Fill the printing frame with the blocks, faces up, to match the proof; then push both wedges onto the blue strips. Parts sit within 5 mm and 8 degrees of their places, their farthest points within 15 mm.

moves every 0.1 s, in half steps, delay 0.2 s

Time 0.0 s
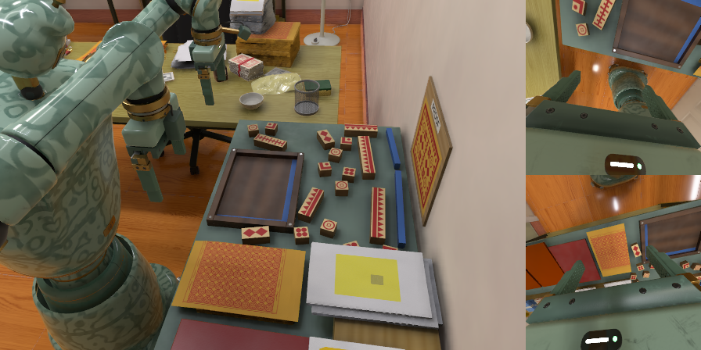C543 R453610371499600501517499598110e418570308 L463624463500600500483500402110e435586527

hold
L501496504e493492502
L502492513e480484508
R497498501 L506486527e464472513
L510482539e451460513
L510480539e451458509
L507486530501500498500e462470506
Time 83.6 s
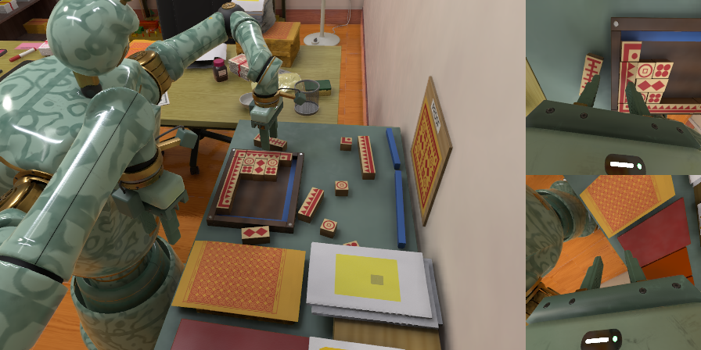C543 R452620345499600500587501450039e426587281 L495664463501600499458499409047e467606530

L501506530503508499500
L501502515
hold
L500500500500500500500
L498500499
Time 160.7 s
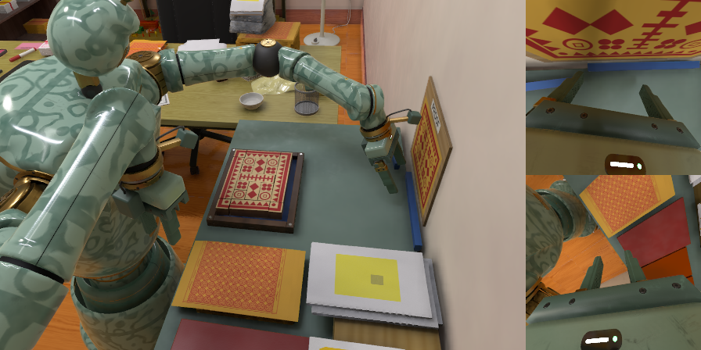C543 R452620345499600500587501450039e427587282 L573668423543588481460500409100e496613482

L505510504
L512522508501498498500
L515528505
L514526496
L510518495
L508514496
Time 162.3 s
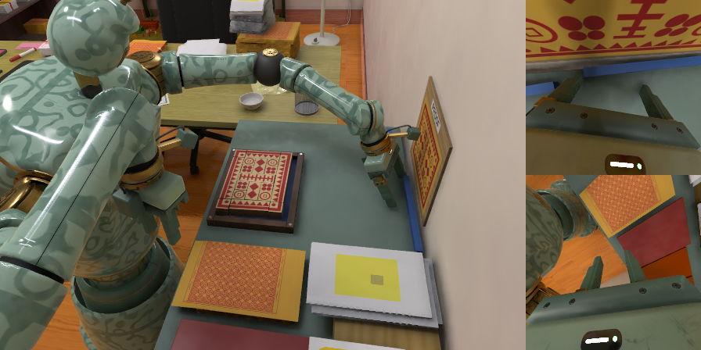C543 R452620345499600500587501450039e427587281 L571675419542588478453501412100e497617481

L442502489501514503500
L444500490499514502500
L449500494499512502500
L460500495500510500500
L475498498500506500500
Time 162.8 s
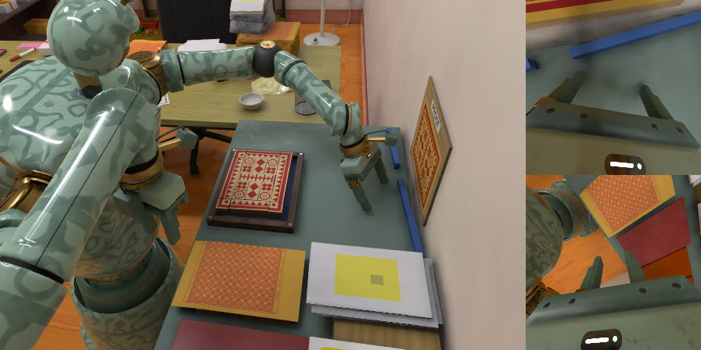C543 R452620345499600500587501450039e427587281 L557675415539588473442501418100e495616489

L489494503
L496478507501500503500
L496464507503500503500
L496462505507502504500
L499470504507502504500
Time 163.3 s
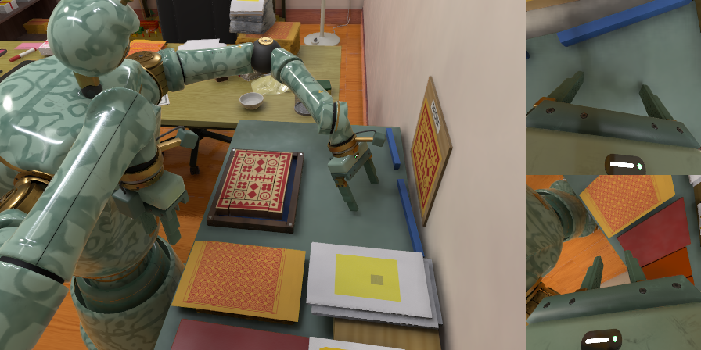C543 R452620345499600500587501450039e427587282 L553672416538588472440501420100e494614491

L499482502505500504500
hold
hold
hold
L506496502508512496480
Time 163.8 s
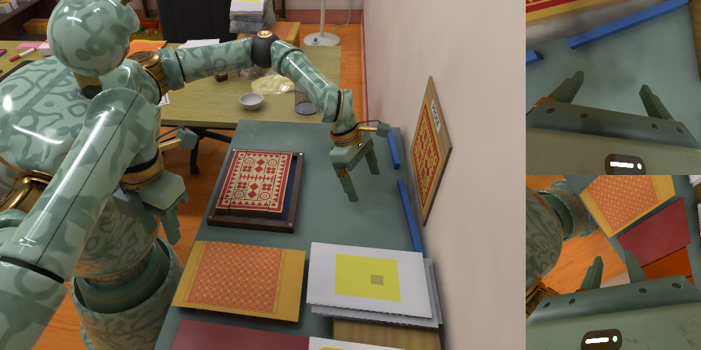C543 R452620345499600500587501450039e427587282 L552667416535591476439502421100e495611490

L516496503518526491460
L531494508532544487468
L547492511542560482467
L556494515549570480500e510494453
L560498516551572479500
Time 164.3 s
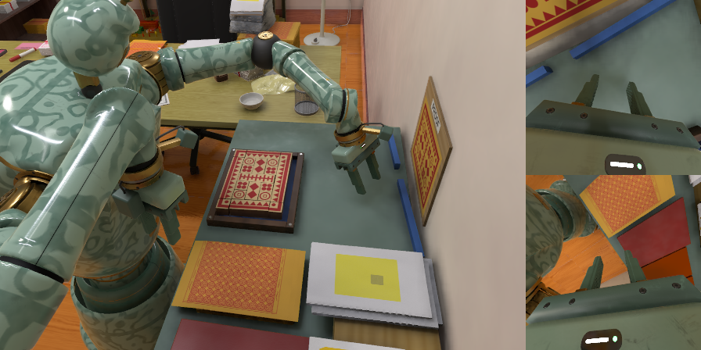C543 R452620345499600500587501450039e427587282 L557667418535592482422518440035e496611484

L558502515545564479500
L549506512537552483500
L535506510525532489500
L521504505513516494500
L509502503
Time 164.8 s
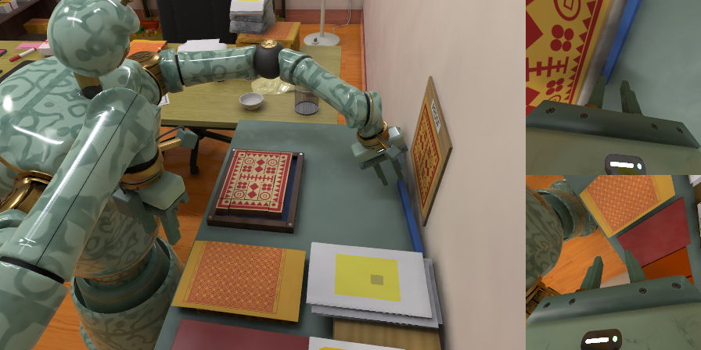C543 R452620345499600500587501450039e427587282 L571668421543590496410543502027e498612474

hold
hold
hold
L504510499
L509520499500502500500
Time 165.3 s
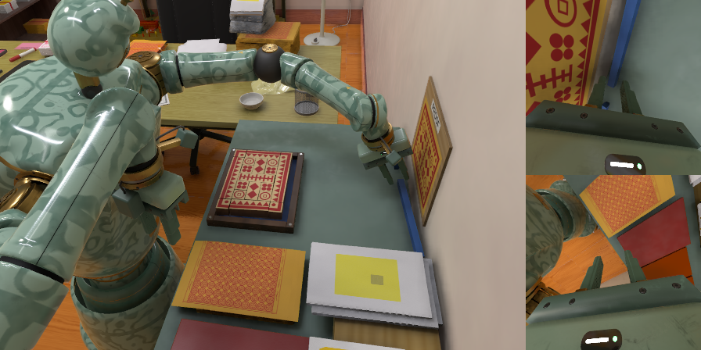C543 R452620345499600500587501450039e427587282 L573668422544590497411544507027e498613474

L511524497
L509520499
L504512499
hold
L500498500
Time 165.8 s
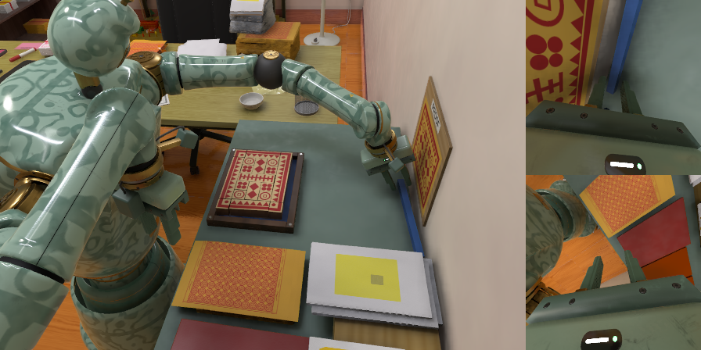C543 R452620345499600500587501450039e427587282 L576674422544590497410544507027e498616471

L500498500498500499473
hold
L499500502500500500500
hold
hold
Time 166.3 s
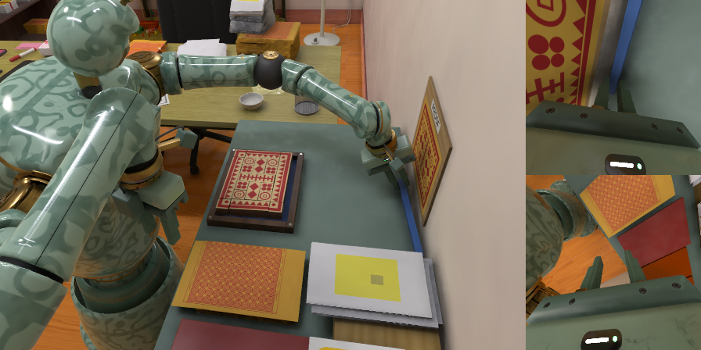C543 R452620345499600500587501450039e427587282 L576673421544590496411544507014e498616471

hold
L495502503
L487500506501500503500
L476500509501500504500
L465500511500500506500
L457502515502500507500
L452502518502500507500e495486539
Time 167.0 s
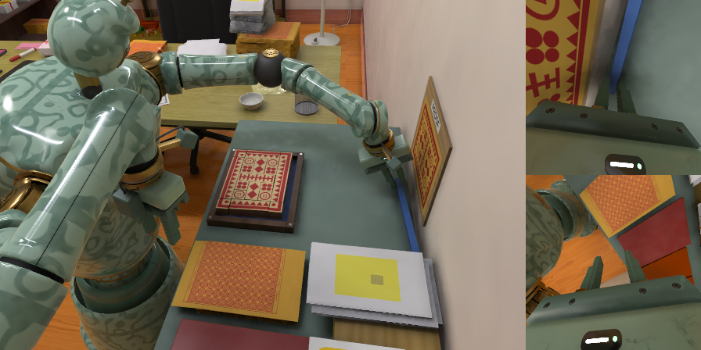C543 R452620345499600500587501450039e427587282 L573673423543590496410543507014e497615476

L452502518501500509500e494484536
L454504516501500509500
L464504513500500506500
L473504510501500504500
L485504506501500504500
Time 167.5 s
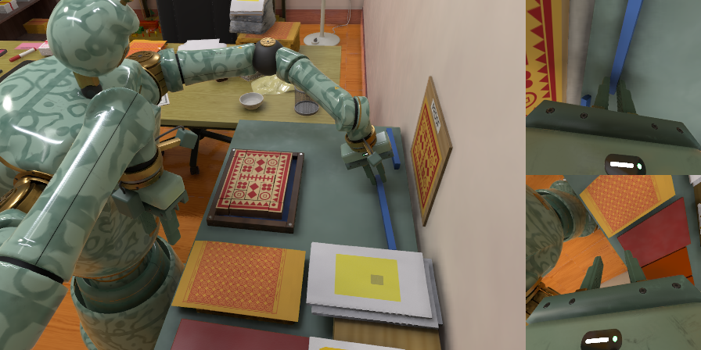C543 R452620345499600500587501450039e427587281 L561673427538592497408538507014e496612485

hold
hold
L485504506
L471504511
L459506516
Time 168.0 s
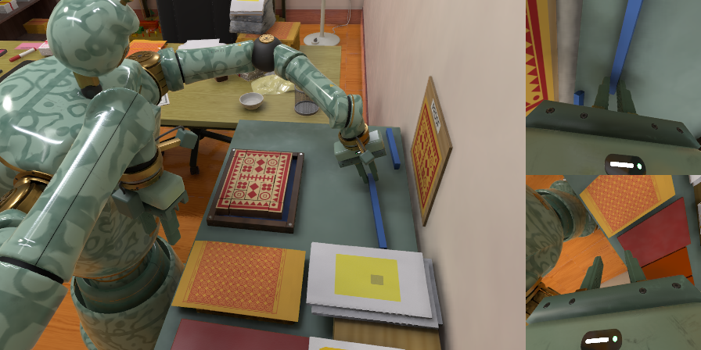C543 R452620345499600500587501450039e427587282 L558673428536593497407536507014e495612487

L456506517
L466508514
L480510508501500503516
L491510503
hold
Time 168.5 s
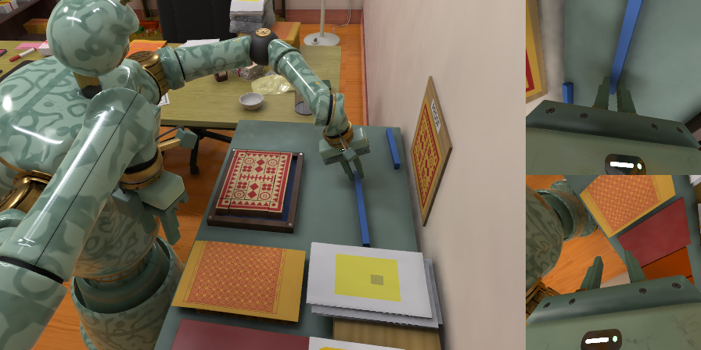C543 R452620345499600500587501450039e427587281 L549672431537593497408537507014e493611494

hold
L498498499499500502500
L498498493499500508500
L498498482501500517500
L498498457505500529500
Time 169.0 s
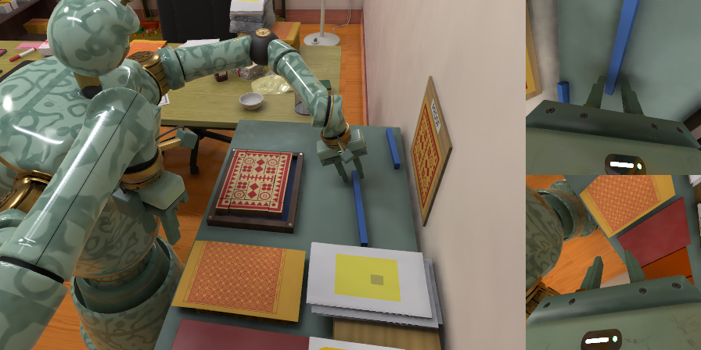C543 R452620345499600500587501450039e427587282 L549674431535594497407535508030e494611493

L495498433506500540500
L492498417504500539500
L492498417502500530500
L493498432502498518500
L494498454500498506470
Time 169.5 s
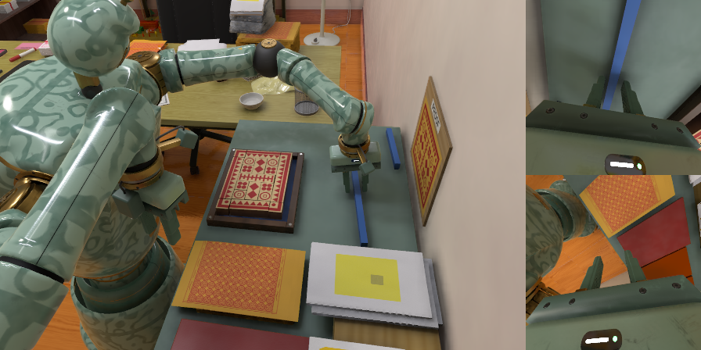C543 R452620345499600500587501450039e427587282 L547674416506600500401506509030e498612467

L498500476
hold
hold
L500500500
hold
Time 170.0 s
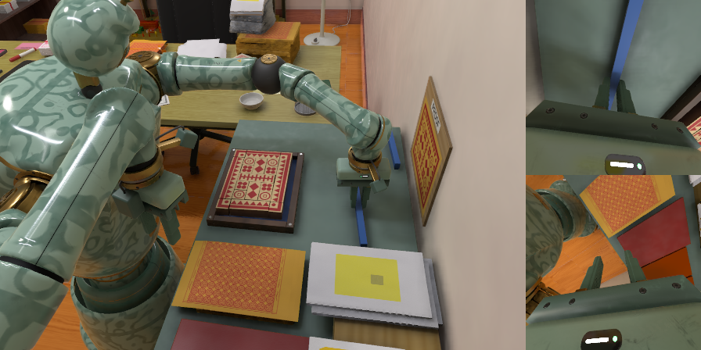C543 R452620345499600500587501450039e427587282 L546674407500600500400500508013e497613459

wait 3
L497488501
L493476502
L473470512500502500500
L447470525500504500500e502468564
L419468540500506500500e498460588
L397468548501506503500e489458595
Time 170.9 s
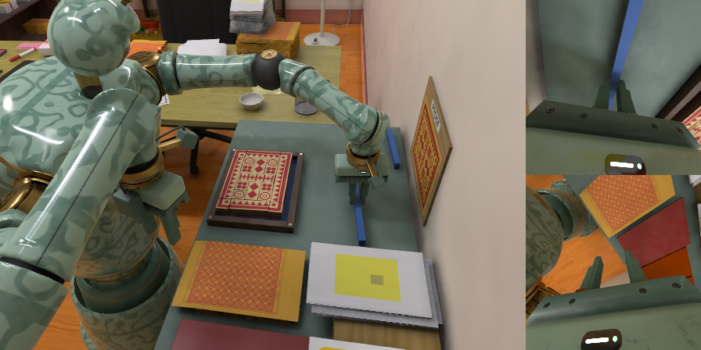C543 R452620345499600500587501450039e427587281 L543670408501600500400501509013e498608467

L385474552501506504500e484464592
L388480551501506504500
L403488545501506503500
L420494537501504503500
L443498525
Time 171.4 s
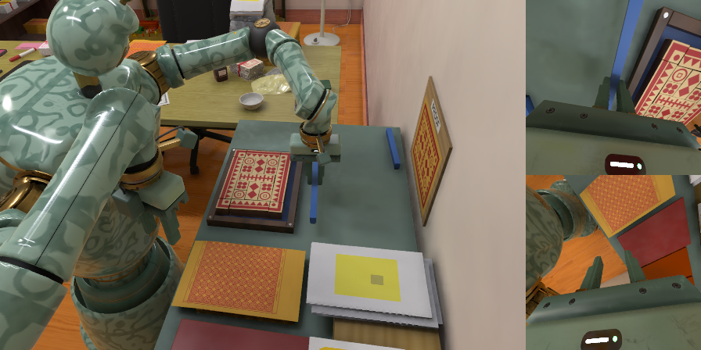C543 R452620345499600500587501450039e426587281 L517663420501600500401502515013e493600490

L463500517499502502500
L482498509
L493498502
L498498499
hold
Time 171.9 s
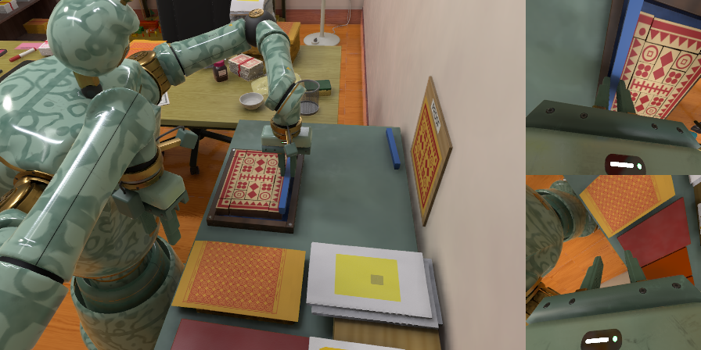C543 R452620345499600500587501450039e427587281 L506662425501600500401501517013e492599495

L500500500502500501500
L506508502506500500500
L509516503509502499500
L508520503
L502520501
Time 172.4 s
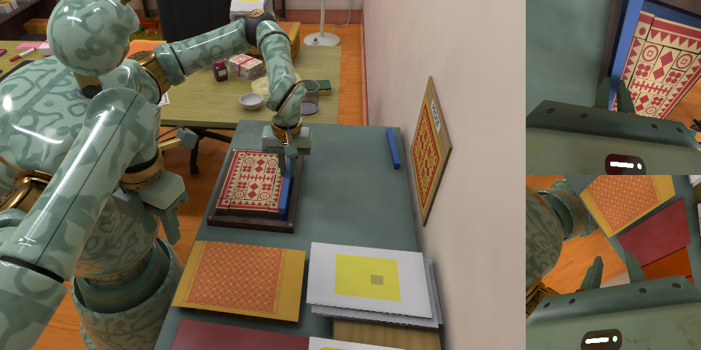C543 R452620345499600500587501450039e427587282 L507664425500600503401500517013e492599493

L498516499
L495510496
L496502494
L496498492
L497498495497500501500
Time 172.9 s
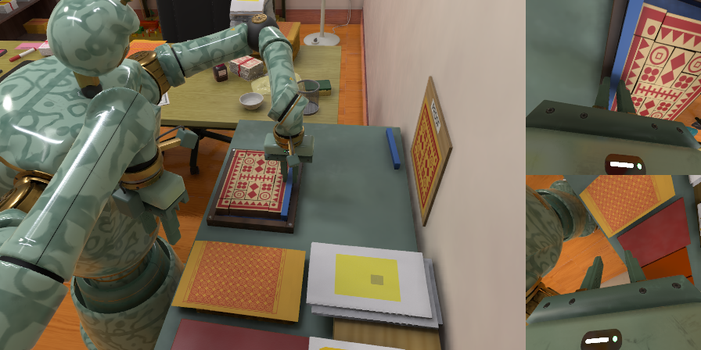C543 R452620345499600500587501450039e427587282 L507668425501600504402500517013e493601492

L499500497494500500500
L498500499494500500500
L497500501496500501510
L499502502497500501507
hold
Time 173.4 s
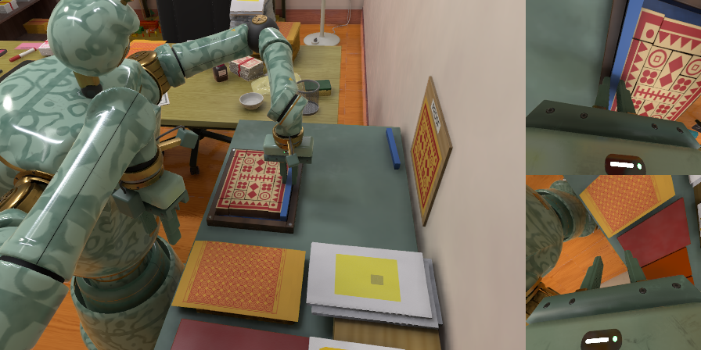C543 R452620345499600500587501450039e427587282 L507668424501600501402500517014e493602493

hold
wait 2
L498488499
L500480500500500500480
L506482496
L509494492
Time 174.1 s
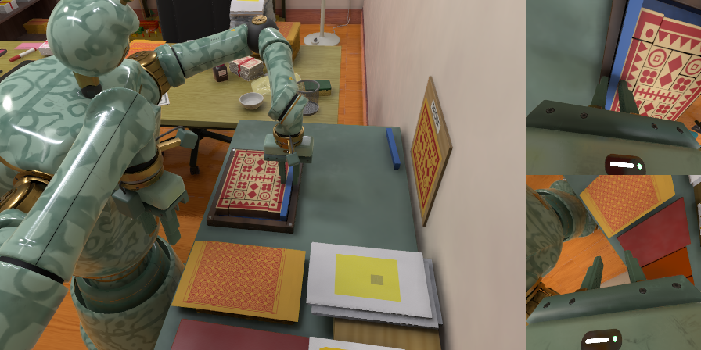C543 R452620345499600500587501450039e427587282 L507667424500600500402500517020e492602494

L507506492
L503516497
L499522502
L497528503
L497536503
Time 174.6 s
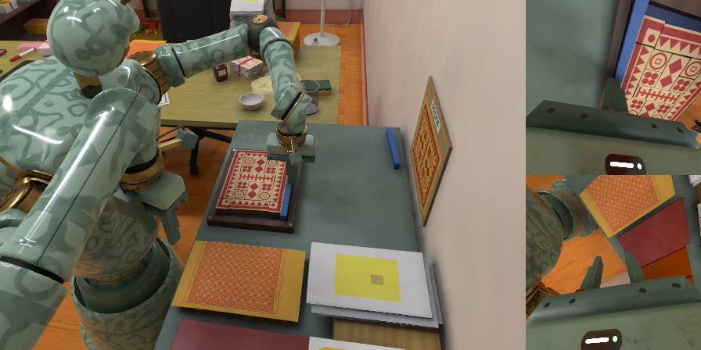C543 R452620345499600500587501450039e426587282 L509667423500600500402500517000e493602492

L496540505
L496534505
hold
hold
L499500504499500496500
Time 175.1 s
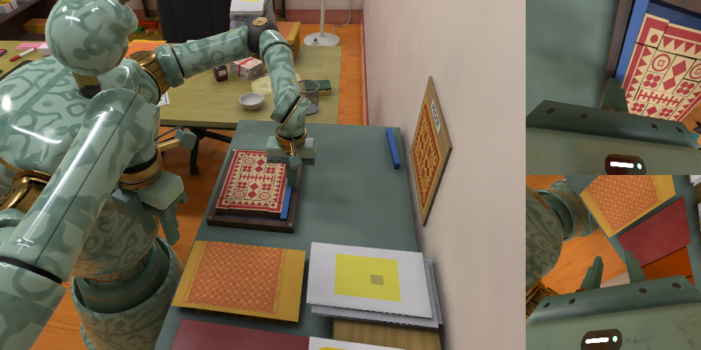C543 R452620345499600500587501450039e426587281 L509669423501600500402501517000e493604493

L503476505499500489500
L521462513498500487500
L541464522496498486530
L572480537496498486500
L595490549499498485500
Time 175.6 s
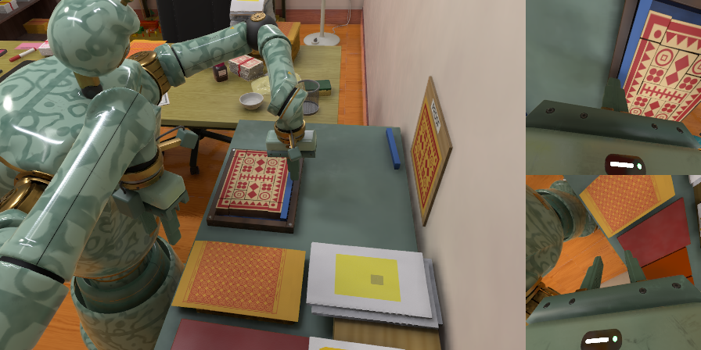C543 R452620345499600500587501450039e427587282 L513664426509600498402509517012e492601496

L608492555499496485500
L608490555497496484500
L607490557497496484500
L609488558499496485500
L610490556499496485500
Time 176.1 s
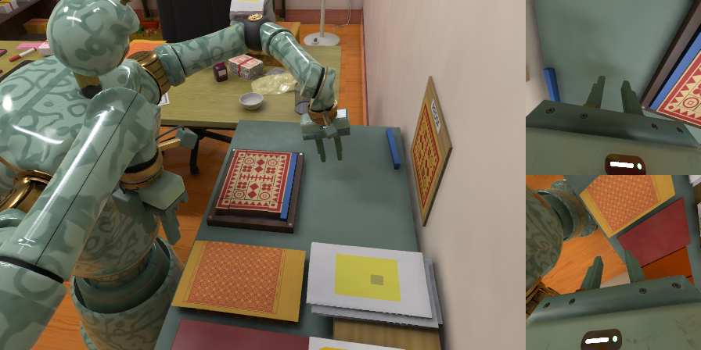C543 R452620345499600500587501450039e426587282 L540661440522598497403522513030e489605502

L608492555498498482500
L610496556498498482500
L608498555499496485500e513512473
L592500548499496489500
L573500539
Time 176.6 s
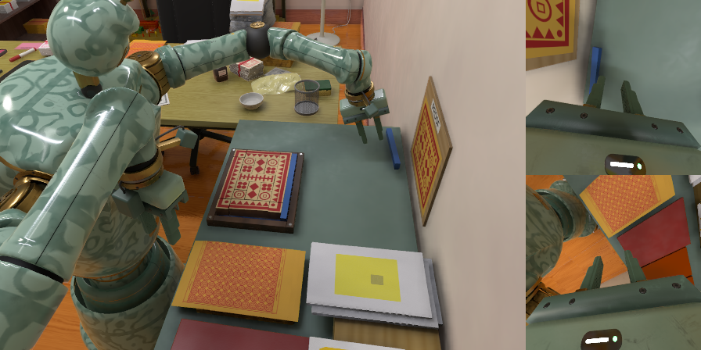C543 R452620345499600500587501450039e426587282 L569660456533594496406534510030e491610499

L550502527501498496500
L533500515
L515500505
hold
hold
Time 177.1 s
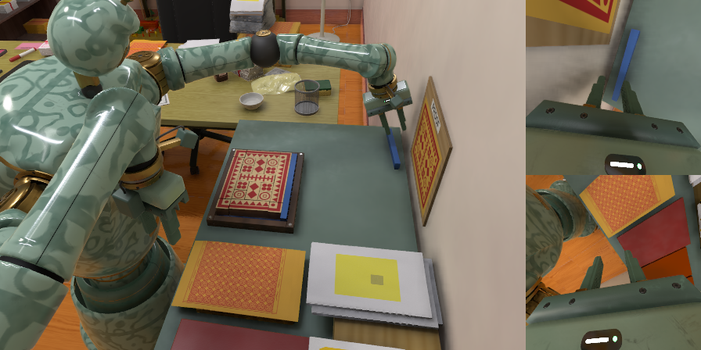C543 R452620345499600500587501450039e427587282 L581661463535593497407535509030e494612491

L500498500
hold
L497514503
L491540508
L490552509
L494544504
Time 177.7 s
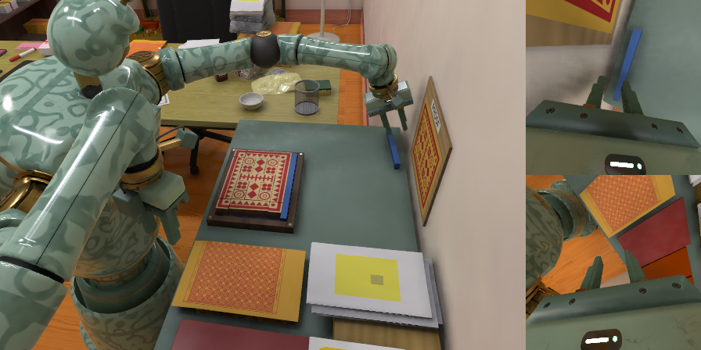C543 R452620345499600500587501450039e427587282 L580664463536593497407536509030e494613493

L500528500
L499520497
L498512499
L499506502
hold
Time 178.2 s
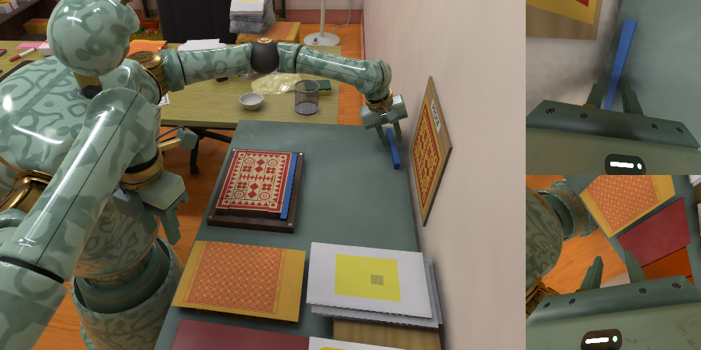C543 R452620345499600500587501450039e426587282 L580673464536593497407536508030e494617493

hold
L498498499498500499470
hold
hold
L500502500
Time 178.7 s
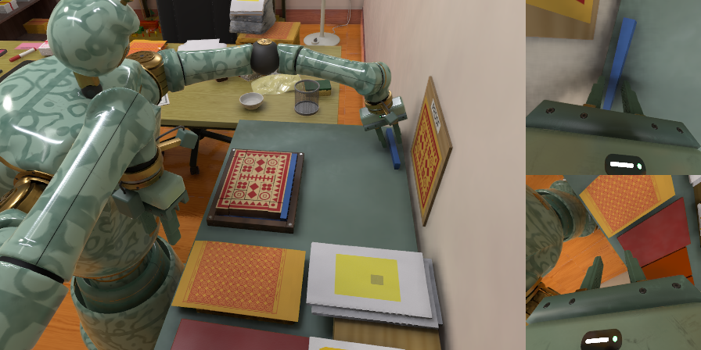C543 R452620345499600500587501450039e427587282 L580673464536593497407536508015e493618494

hold
hold
L488500498501500504500
L477496494501500509500
L461496491502500513500
L451498488502500518500
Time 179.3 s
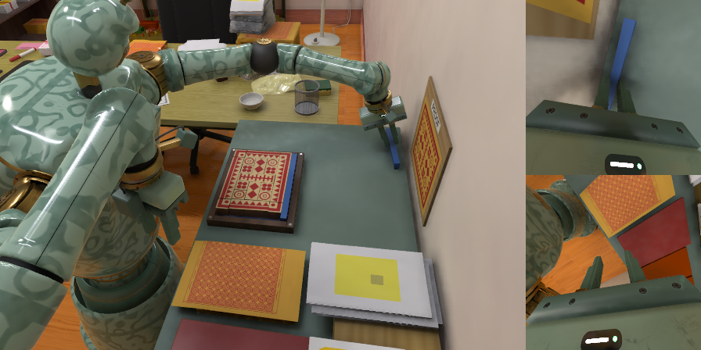C543 R452620345499600500587501450039e427587282 L578673463534594497406534508014e493617494

L457498490503498516500e499486504
L471498492503500511500e500488500
L486500497500500506500e500494500
L496502501499500502511
hold
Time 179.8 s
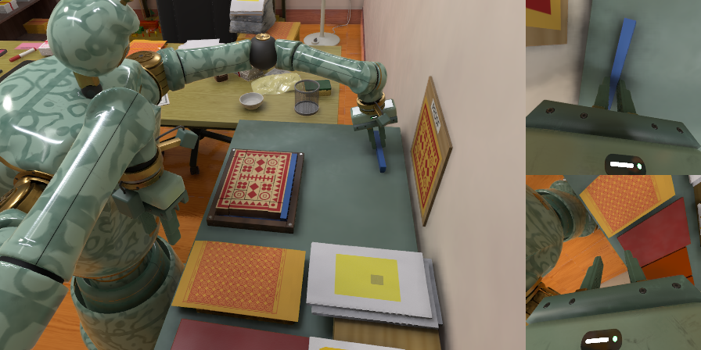C543 R452620345499600500587501450039e427587282 L569673461523597498403523509014e493615496

hold
hold
L498500499499500502500
L500500500503500511500
L502498501503500522500
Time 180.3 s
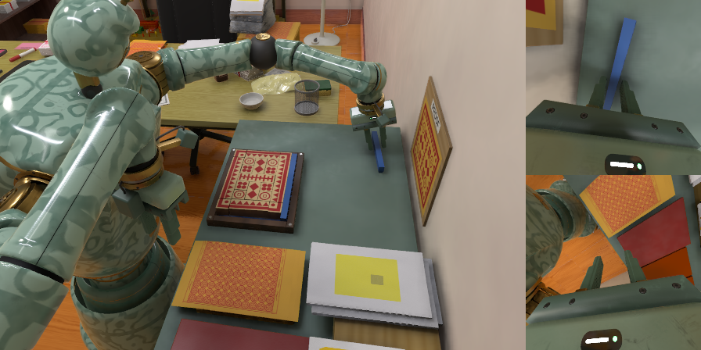C543 R452620345499600500587501450039e427587282 L569673461522597498403522508025e493615495

L503496499503498528500
L502496501503498528475
L498498499502500518500
hold
hold
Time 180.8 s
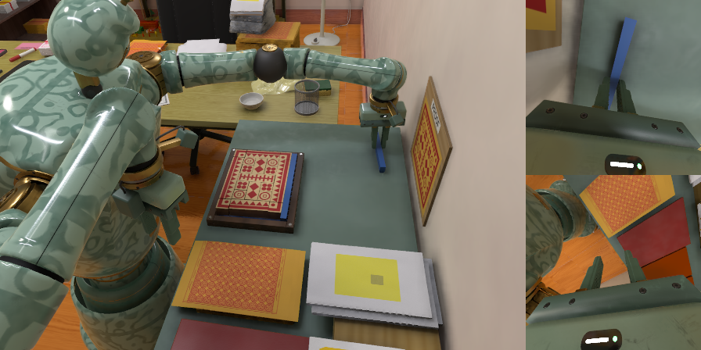C543 R452620345499600500587501450039e427587282 L569673460501600499400501508013e497615475

hold
hold
L500488500
L494478498502498501500
L473476485500488500500
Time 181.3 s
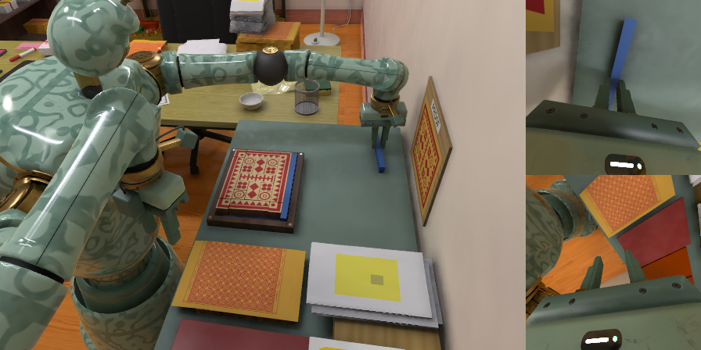C543 R452620345499600500587501450039e427587282 L569673461501600500400501508013e497615475

L451482471498478499500
L424484456497468501500
L403482442497458503500e482470566
L391482436497452503500e483462551
L388482437499452504500
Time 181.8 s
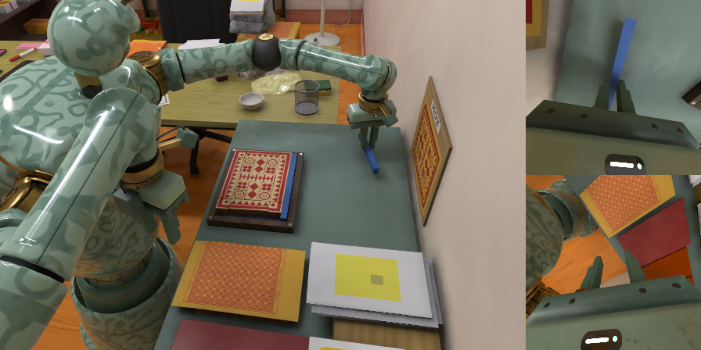C543 R452620345499600500587501450039e426587282 L555667451502600500401502486013e494610491

L391484436499452504500
L393486437499452504500
L393488437497452503500
L393488435497452501500
L393490435499452502500
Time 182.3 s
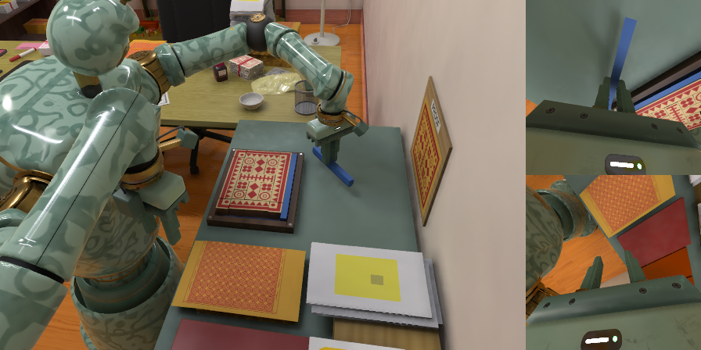C543 R452620345499600500587501450039e426587282 L528663434501600500417501445013e491600496

L393492435499452502500
L393496435499452502500
L395496435499450502500
L395498437499450502500
L395500437497452501500
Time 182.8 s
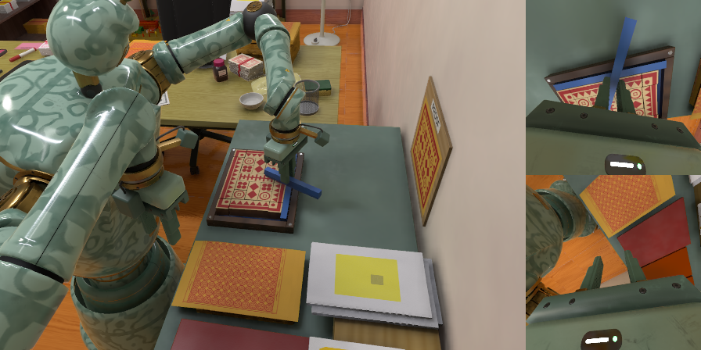C543 R452620345499600500587501450039e426587282 L500662416501600501448501414013e492589485

L407502444497458501500
L427502454499466502500
L448500468499476502500
L465500480499484502500
L480500489
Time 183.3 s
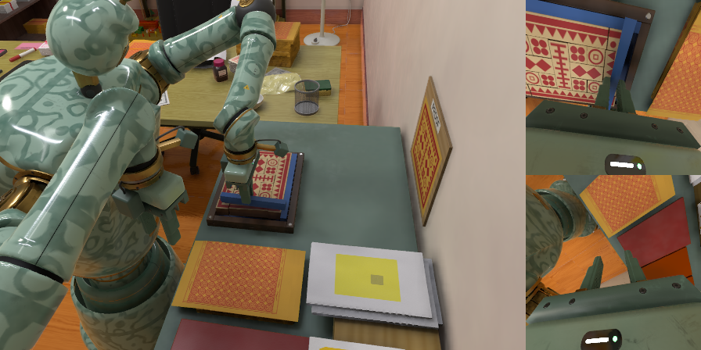C543 R452620345499600500587501450039e426587282 L479662403501600501480501402013e490580468

hold
L498498499498500499500
hold
hold
L500502494501500509500
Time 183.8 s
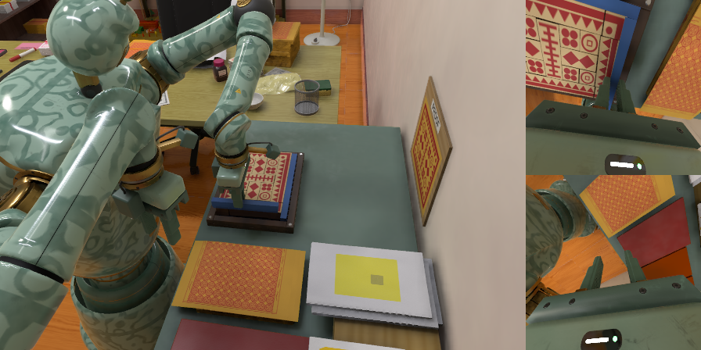C543 R452620345499600500587501450039e426587282 L477662401500600500483500401013e490580467

L500508487502500518500
L499516491503500516500
L499520497
L500516500
L504508499
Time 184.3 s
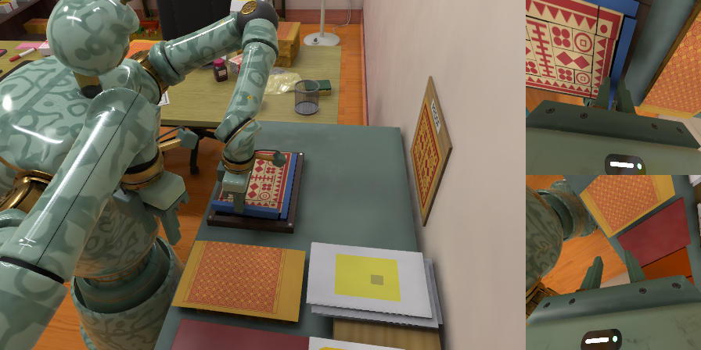C543 R452620345499600500587501450039e426587282 L477665400491600502483500401013e492584465

L506502500
L506502500
L504504501497500495500
L502508501497500491500
L501508503497500489500
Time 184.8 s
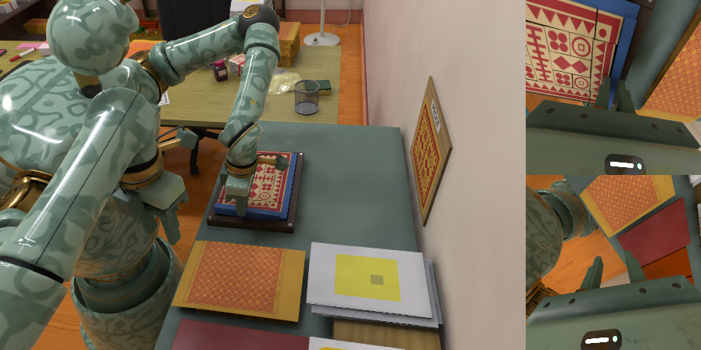C543 R452620345499600500587501450039e426587282 L478667400492600501483500401013e492585465

L499506502500500494510
L499500502501500498507
hold
hold
L498500499
